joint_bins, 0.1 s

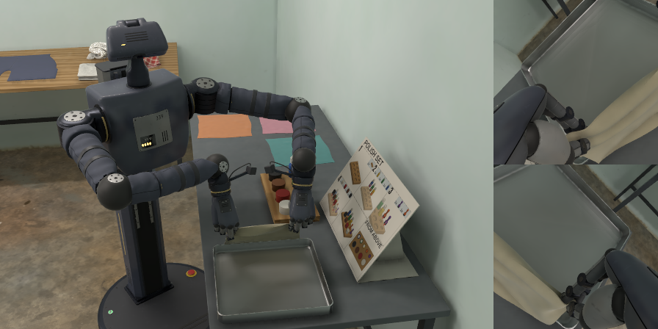R joints 84 8 -96 101 63 -91 116, 449 67 104, -25 14 -96, 90 -33 -28, 0, tips 11 39 124, 25 45 124, 6 53 124, -10 43 56, -22 42 51. L joints 74 54 -81 95 82 -65 3, 543 241 101, -24 13 -96, -75 61 26, 0, tips 17 -34 124, 24 -48 125, 8 -47 126, -10 -43 56, -22 -42 51. Torso joints 669. Base. Camera 1489 -616 1070, -70 50 -50, 59 81 -1

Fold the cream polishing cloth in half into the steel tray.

126 130 129 125 129 131 123 0 128 128 128 128 128 128 128 128 128 128 128 128 128 128 128 127 123 127 122 128 126 127 0 128 128 128 128 128 128 128 128 128 128 128 128 128 128 128 128 128 128 128
